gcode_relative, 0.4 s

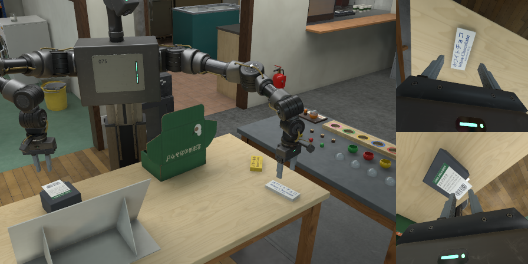R 446 -299 171, 0 0 -100, -9 -100 0, 30. L 529 645 107, -1 -1 -100, 54 -84 0, 80. Base. Camera 1730 69 916, -88 16 -44, 17 98 0

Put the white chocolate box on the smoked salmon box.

T2 G91 G1 X-0.4 Y0.7 Z-18.0 A0.0 B-0.3 C0.2 S80.0
